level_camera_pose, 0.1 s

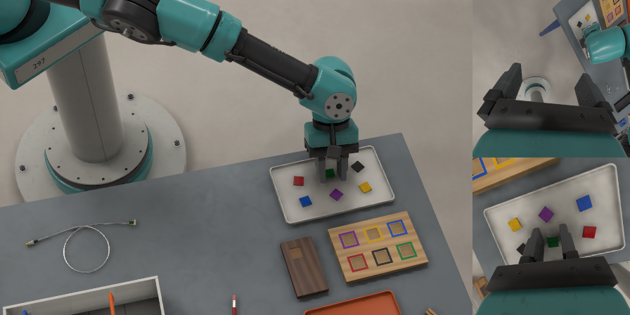R 204 1269 761, 7 86 -51, -99 0 -14, 30. L 220 1017 1039, 20 90 -38, -55 -22 -81, 94. Camera 2094, 1 85 53, 100 -1 0
R551817440507586449401500486030 L555754510520590462445478419094

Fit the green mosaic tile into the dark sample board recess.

R551817440507586449401500486000
